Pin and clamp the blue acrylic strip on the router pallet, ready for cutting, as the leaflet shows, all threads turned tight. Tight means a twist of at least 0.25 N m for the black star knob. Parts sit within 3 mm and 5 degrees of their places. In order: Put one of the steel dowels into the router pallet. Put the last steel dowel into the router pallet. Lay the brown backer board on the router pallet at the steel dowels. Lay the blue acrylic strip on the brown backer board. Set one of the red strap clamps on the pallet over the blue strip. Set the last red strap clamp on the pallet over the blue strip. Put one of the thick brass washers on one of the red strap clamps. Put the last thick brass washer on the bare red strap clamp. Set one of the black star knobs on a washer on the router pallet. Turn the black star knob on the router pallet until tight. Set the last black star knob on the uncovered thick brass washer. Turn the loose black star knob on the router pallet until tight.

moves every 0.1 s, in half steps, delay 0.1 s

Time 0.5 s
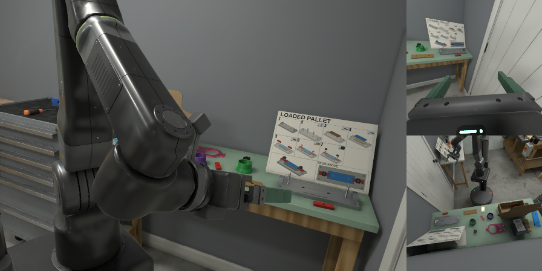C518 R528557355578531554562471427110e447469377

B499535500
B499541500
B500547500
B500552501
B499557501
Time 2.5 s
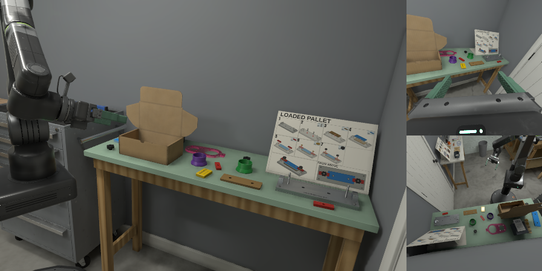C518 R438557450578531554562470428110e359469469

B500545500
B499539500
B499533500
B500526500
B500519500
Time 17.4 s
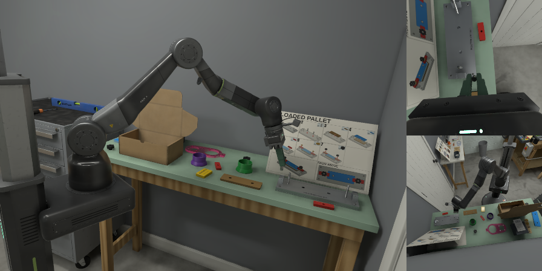C518 R586603494534593486462499407011e485505493

R574516483492502500500
R597530492496502499500
R595536510501502496500
R574542525505500497500
R551546532506498500500
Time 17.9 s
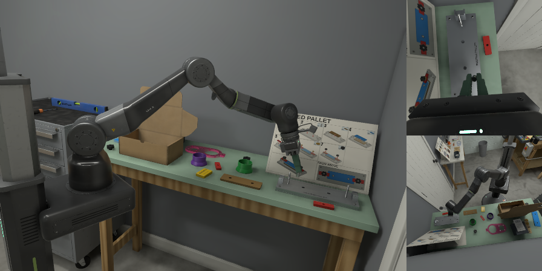C518 R606610493535592483461498408011e500528495

R525534522
R506522508
R498506501
hold
R498498501
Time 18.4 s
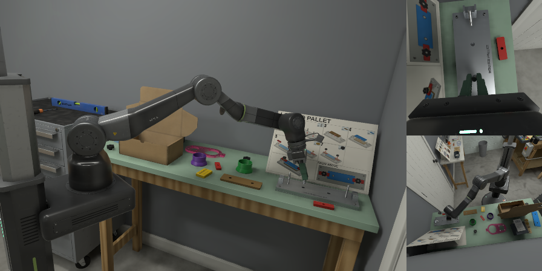C518 R611618497534593486462500408011e503535496

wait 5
R498498499
R499502498
R497506495
R497506497
R498506499
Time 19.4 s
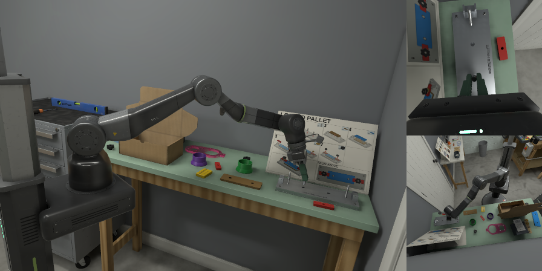C518 R612619496535593486462500408011e504536496

R498508501
R498510501
R496508501
R496508499
R498506499
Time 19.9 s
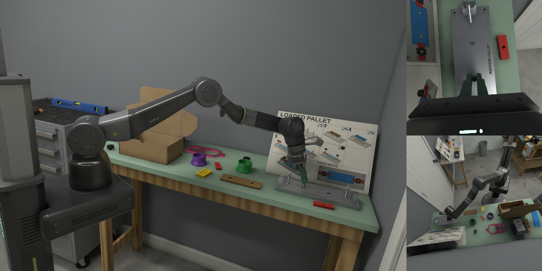C518 R612622496535593486462500408011e504537496

R498508499
R498508501
R498508501
R498508499
R498506499
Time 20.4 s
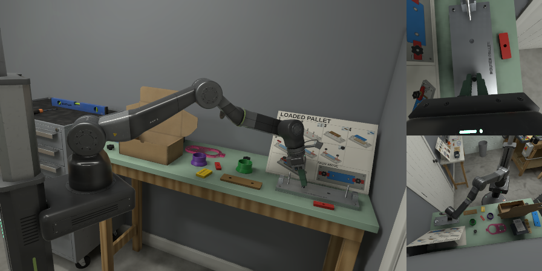C518 R612624496534593486462500408011e505539497

R498504499501500498490
hold
R498504499500500500500
hold
hold
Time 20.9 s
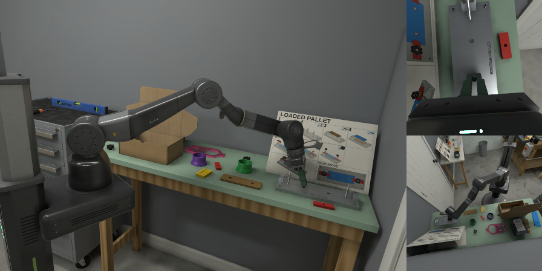C518 R612625496535593486462500408011e505539496

hold
R498498499
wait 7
R498498499500500500518
hold
hold
hold
hold
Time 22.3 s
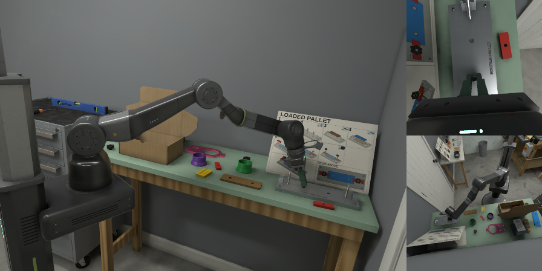C518 R612625496534593486462500408021e505539496

R496496501
hold
hold
hold
R498470501
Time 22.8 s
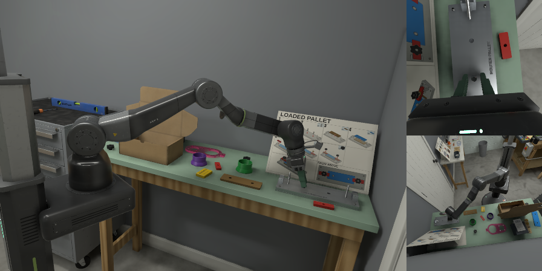C518 R612625496535593486462500408029e505538496

R494442500500500500503
R475418494501502498500
R453414490
R441418488
R442440491499498502500
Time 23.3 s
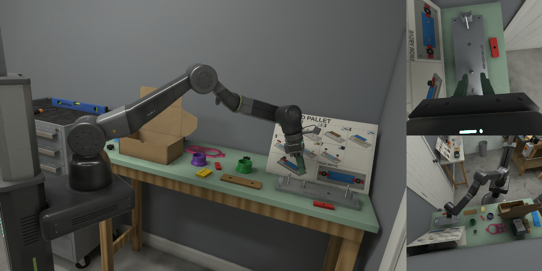C518 R605607495535592486461501408029e499525495

R464468495
R485488500
hold
hold
hold
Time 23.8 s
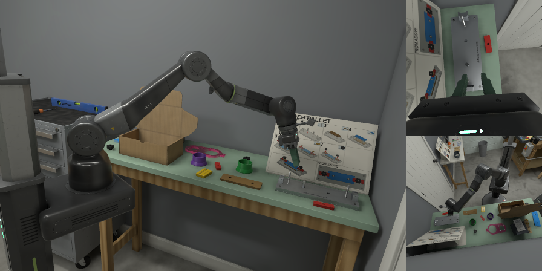C518 R599602494535593486462500408032e493515494

hold
B499502500
B496509500
B492519500
B487529500
B483538500
B479546499
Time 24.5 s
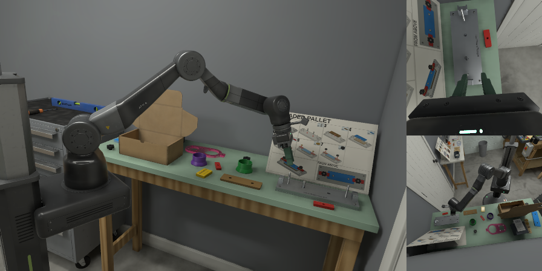C518 R592602497535593486462500408032e485515497

B477553499
B475557500
B474560500
B473561499
B473561499
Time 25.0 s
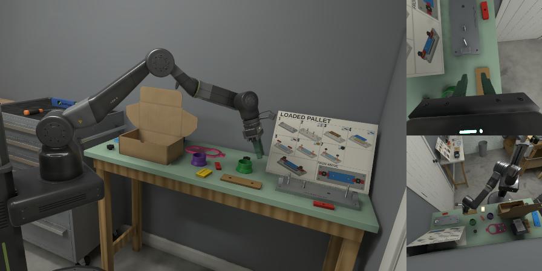C518 R563601509535593486462500408032e457515509

B473559500
B475555500
B478550500
B481543499
B485535499
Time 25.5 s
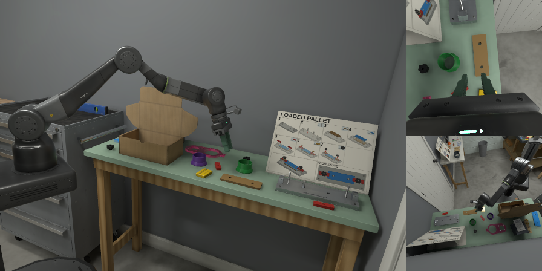C518 R532601522535593486462500408032e426515521

B489525500
B493515500
hold
hold
hold
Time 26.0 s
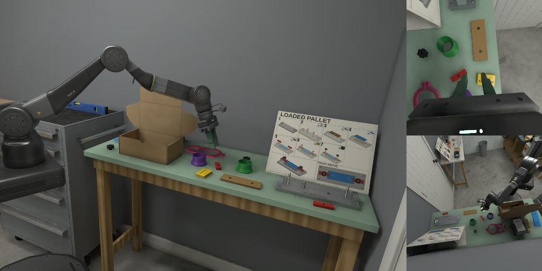C518 R520601526535593485461500408032e414515526

hold
hold
hold
hold
R497480537511502499500
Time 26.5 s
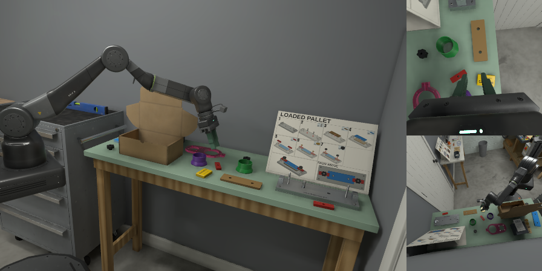C518 R521602526535593486461500408032e414515526

R498460575523504501500
R498446602529504503500
R498444608530502503500
R494446615530500503500
R490448614527496502500
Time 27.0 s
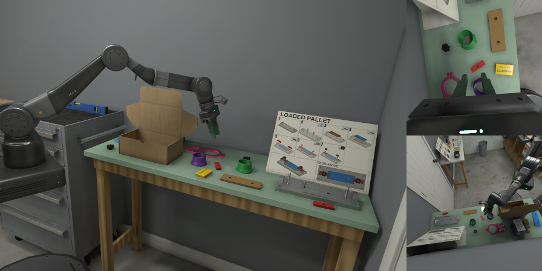C518 R521592546533594503459517410032e412514531

R487456617518494501500
R481464616511492499500
R469476614502492499500
R458480610498492499500
R445488604494494500500
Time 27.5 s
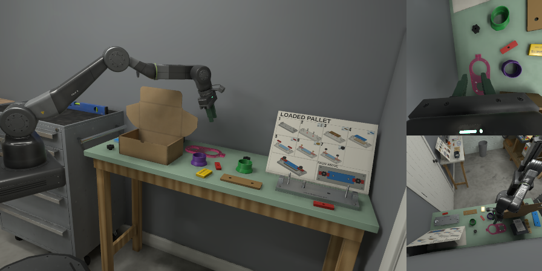C518 R517582577532593517464529411032e409516541

R433494596491496501500
R417498585489500503500
R406502574487502502500
R400508561487502502500
R394512553487500502500
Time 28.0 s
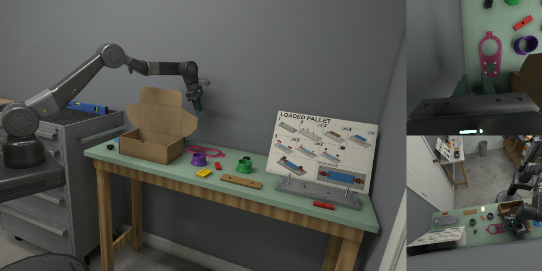C518 R498581602530595510465520409032e399513554

R392518546485500502500
R392522544484500497500
R394530539483496493500
R395538535482492490500
R400546532485490489500
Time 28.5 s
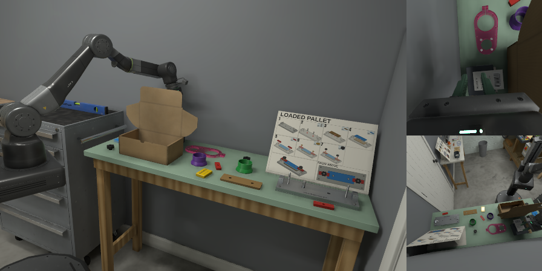C518 R470587615532595496466508406032e382504562

R403554531485488487500
R408560526488484486500
R413566524492480485500
R429562520498480487500
R449556516499484489500
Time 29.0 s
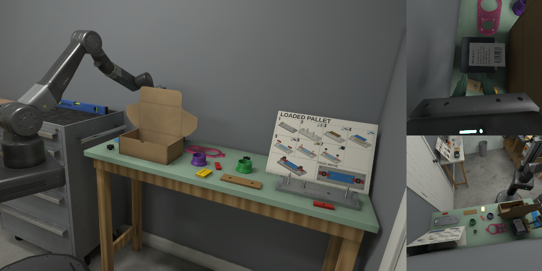C518 R445602623545589490479499402032e368502569

R473542506500490494500
R492526500
R501510498
hold
R499498498
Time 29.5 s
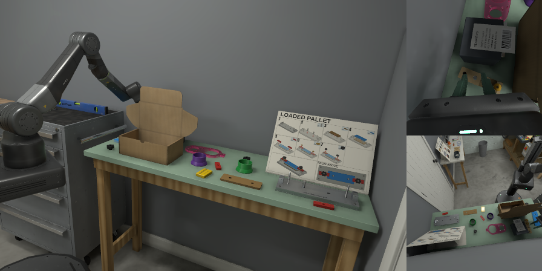C518 R438612626550586493487500401032e365504573

hold
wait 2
R501498496
R504498495
hold
hold
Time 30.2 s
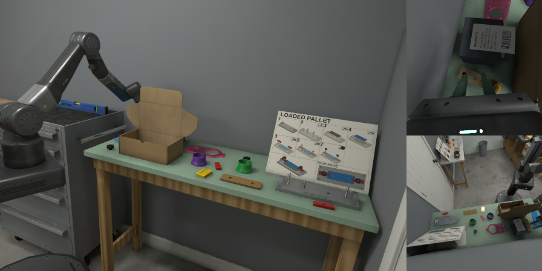C518 R438612625550586493487500401032e365504573

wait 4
R499520498
R499542498
R499550498
R499542498
R499532498
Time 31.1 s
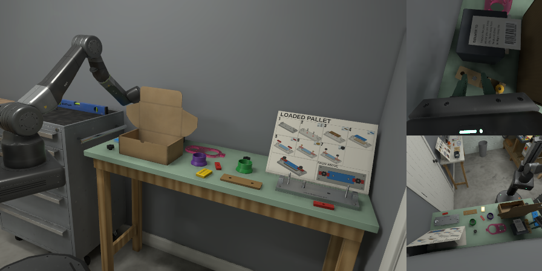C518 R438620625550586493487500401032e368509576

R501520498
R501510498
hold
hold
R499498498502500501476
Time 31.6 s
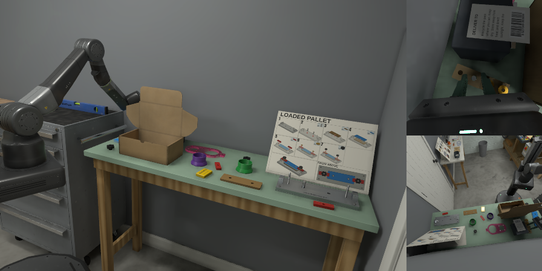C518 R438625625550586493487500401032e368510577

hold
R499498498500500500500
hold
hold
hold
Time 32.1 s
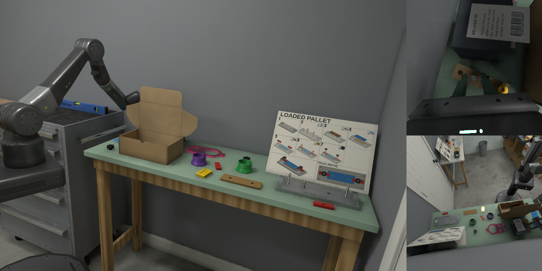C518 R438625625550587494487500401023e368510577

R501498498
hold
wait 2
R501466498500500500490
R501430498504504501500
R508402494512514502500
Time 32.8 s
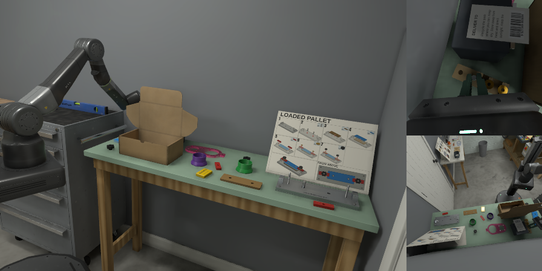C518 R438622625550587494487500401011e368509576

R522392490519524500500
R539390483521528498500
R551392478521528498500
R560398475520526498500
R568404471516526495500
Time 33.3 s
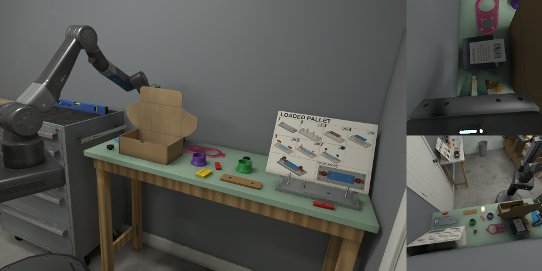C518 R446595622549587498468516407011e366496564

R573410466514526494500
R576412463514524494500
R579416460514520494500
R579420453514520494500
R579424447514518494500
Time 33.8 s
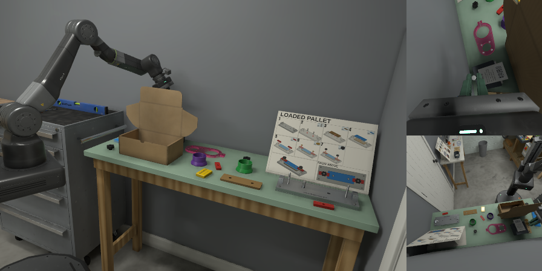C518 R468569612553585499448532421011e372492553

R577428440514516494500
R576436431512514493500
R574444424512512493500
R570456415514510494500
R566468407512508495500
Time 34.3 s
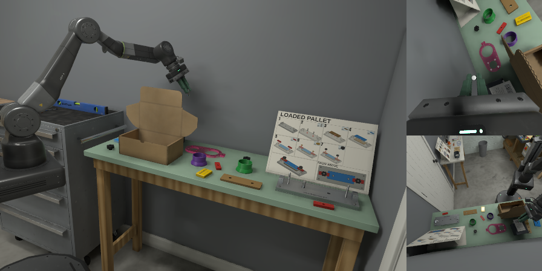C518 R487553597557582502440543432011e377491546

R558486401509508497500
R547506395
R535528394500504500500
R524546394497502503500
R515564402490498505500
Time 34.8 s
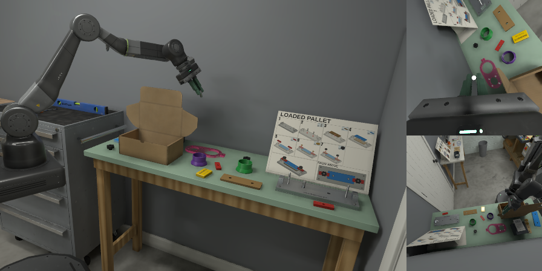C518 R501552570559581504438549439011e383489534

R510576407483494507500
R503586415479490508500
R501592423475484507500
R497596428469478507500
R494600431465476510500
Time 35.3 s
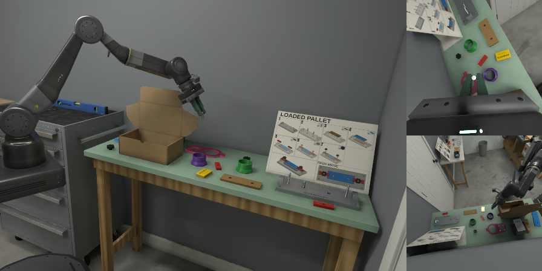C518 R505573546553584496440534428011e389491528

R493598435467474511500
R492594439469474511500
R491582449474476511500
R493562460481480509500
R496532480490488505500
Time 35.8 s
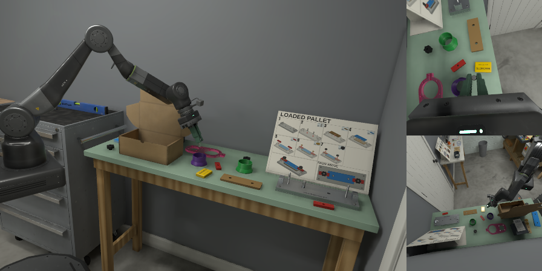C518 R503600529547587483458505410011e400499527

R495510494
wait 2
R498496499
hold
R496496501
hold
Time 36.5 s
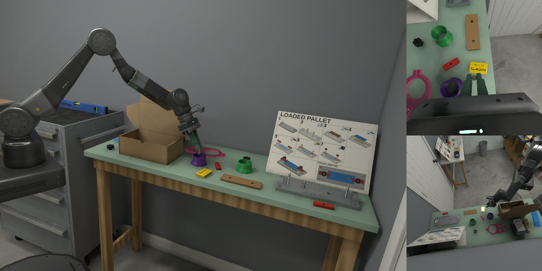C518 R503604526546587481462500407011e402501526

hold
hold
B501498500
B503493500
B507484500
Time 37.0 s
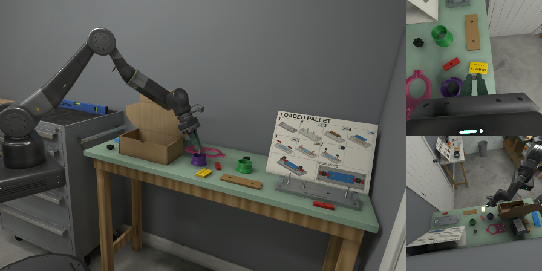C518 R504604526546587481462500407011e403500526

B511476500
B515468500
B518461500
B520454500
B523449500
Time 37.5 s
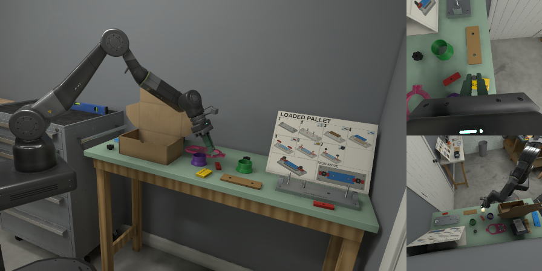C518 R520604520546587481462500407011e416501521

B525444500
B527441500
B528438499
B529436499
B529435500
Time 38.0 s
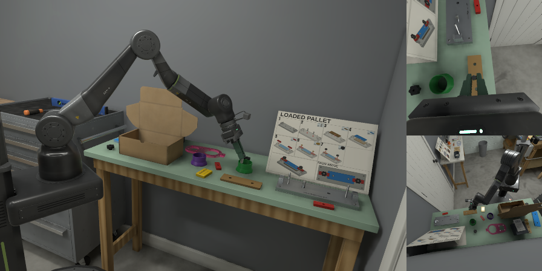C518 R552604506546587481462500407011e447501508

B529436500
B528438500
R496496501 B527441500
B525445500
R498496501499500498500 B523450500
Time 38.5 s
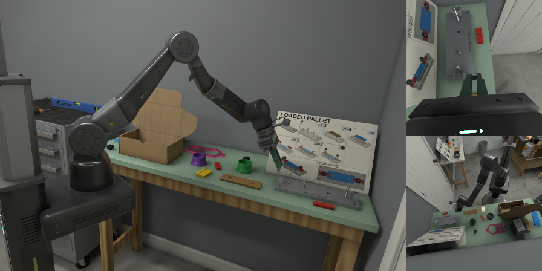C518 R585604492546587481462500407011e481500493

B520455500
B517461500
B514469499
B510477499
B507485500
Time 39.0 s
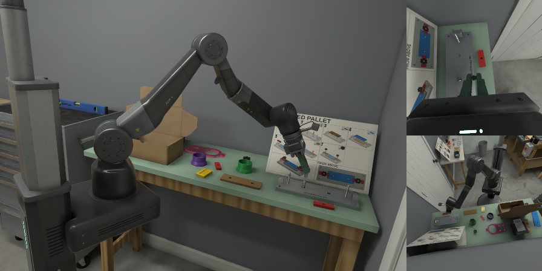C518 R607604482546587481462500408011e504500484

B503493501
hold
hold
hold
hold
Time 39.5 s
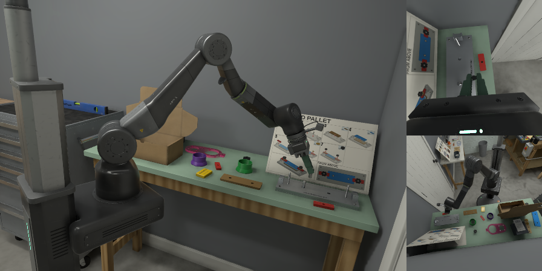C518 R609604482547586481462500407011e508500482

R529514507
R560528514
R582540519
R585540518
R574538517
